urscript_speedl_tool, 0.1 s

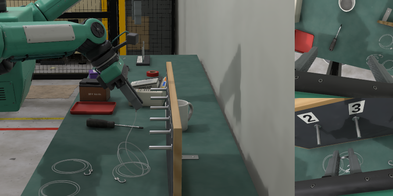R -30 353 1194, 56 83 1, -2 2 -100, 19. L -37 187 1596, 0 100 0, 9 0 -100, 110. Camera 576, 0 27 96, 100 1 0

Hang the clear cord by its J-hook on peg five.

speedl(in_tool([0.014, 0.162, -0.010, 0.00, 0.00, 0.00]), a=5) # right
rq_move(221) # right
speedl(in_tool([0.000, -0.013, 0.000, 0.00, 0.00, 0.00]), a=5) # left
rq_move(0) # left
